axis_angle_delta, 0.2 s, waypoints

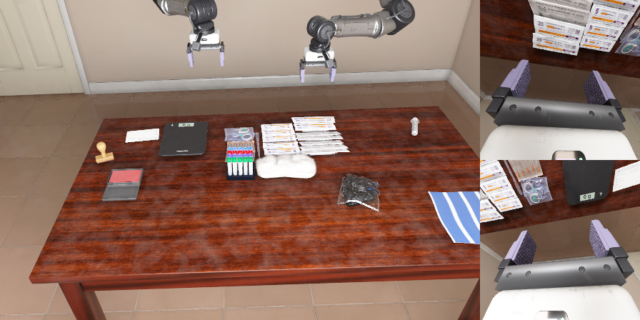R 466 -364 305, 0 0 -100, 0 -100 0, 94. L 448 21 224, 0 0 -100, 0 -100 0, 94. Base. Camera 1785 -226 890, -79 -2 -61, 0 100 -4

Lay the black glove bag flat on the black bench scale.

stay
